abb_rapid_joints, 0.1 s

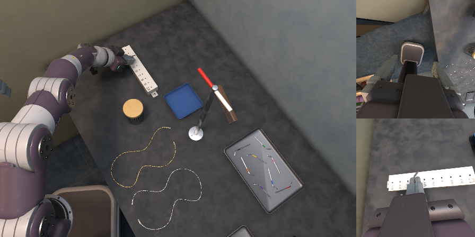R joints 6 67 37 27 -64 36 101, 659 -374 53, 37 -57 -73, -85 -53 -1, 3. L joints -29 23 5 100 0 52 29, 414 -3 288, 0 0 -100, 0 -100 0, 94. Torso joints 760. Base. Camera 75 -480 922, 34 -8 -94, -8 -100 5
T_ROB_R: MoveAbsJ [6.2,67.3,37.4,26.7,-63.8,36.3,101.2], vmax, fine, tool0;
T_ROB_R: g_MoveTo 2.8;
T_ROB_L: MoveAbsJ [-28.6,22.9,5.0,100.3,-0.1,51.8,28.6], vmax, fine, tool0;
T_ROB_L: g_MoveTo 94.0;
Set_torso [759.5];
Set_base [0.0,0.0,0.0];

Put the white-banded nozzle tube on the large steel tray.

T_ROB_R: MoveAbsJ [6.2,66.9,36.2,27.7,-62.1,37.3,99.6], vmax, fine, tool0;
T_ROB_R: g_MoveTo 3.3;
